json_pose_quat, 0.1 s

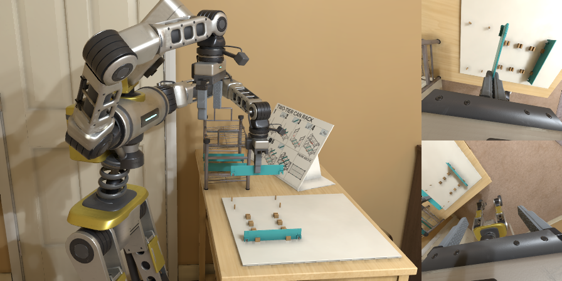R 327 -102 476, 0 0 -100, 0 -100 0, 110. L 376 290 175, 0 0 -100, 39 -92 0, 2. Base. Camera 656 -1127 742, -29 91 -31, 95 31 1
{"right": {"position": [0.327, -0.102, 0.476], "rotation": [0.001, -1.000, 0.000, 0.000], "gripper": 0.110}, "left": {"position": [0.376, 0.290, 0.175], "rotation": [0.001, 0.980, 0.201, 0.000], "gripper": 0.002}, "base": [0.000, 0.000, 0.000]}

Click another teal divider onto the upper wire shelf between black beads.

{"right": {"position": [0.327, -0.101, 0.476], "rotation": [0.000, -1.000, 0.000, 0.000]}, "left": {"position": [0.348, 0.339, 0.210], "rotation": [0.000, 0.980, 0.200, -0.003], "gripper": 0.000}}
